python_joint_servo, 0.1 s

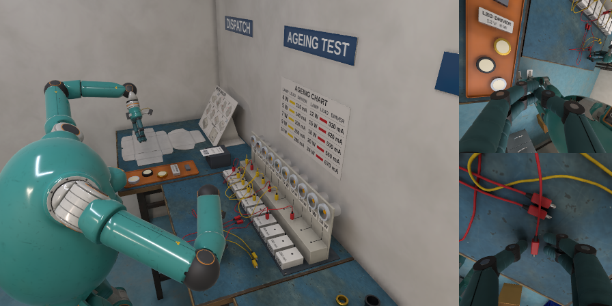R joints 55 60 -49 119 70 -94 126, 384 -221 17, -3 -2 -100, 48 -88 0, 25, tips 0 -21 145, 12 20 146, -12 20 146. L joints 70 113 -62 104 -40 77 -87, 359 395 231, -2 -51 -86, -3 -86 51, 0, tips 0 5 144, 12 -3 146, -12 -3 146. Torso joints 460. Base. Camera 36 -984 824, 44 78 -45, 86 -51 -3
right.servo_j([0.956, 1.052, -0.857, 2.076, 1.220, -1.649, 2.196])
right.gripper.move(0.025)
right.move_thumb(0.000, -0.021, 0.145)
right.move_index(0.012, 0.020, 0.146)
right.move_middle(-0.012, 0.020, 0.146)
left.servo_j([1.228, 1.977, -1.090, 1.823, -0.706, 1.352, -1.521])
left.gripper.move(0.000)
left.move_thumb(0.000, 0.005, 0.144)
left.move_index(0.012, -0.003, 0.146)
left.move_middle(-0.012, -0.003, 0.146)
torso.move(0.460)
base.move(0.000, 0.000, 0.000)

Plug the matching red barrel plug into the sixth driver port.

right.servo_j([0.951, 1.046, -0.864, 2.067, 1.210, -1.642, 2.192])
right.gripper.move(0.023)
right.move_thumb(0.000, -0.019, 0.145)
left.servo_j([1.229, 1.974, -1.088, 1.820, -0.707, 1.354, -1.519])
left.move_thumb(0.000, 0.004, 0.144)
left.move_index(0.012, -0.002, 0.145)
left.move_middle(-0.012, -0.002, 0.146)
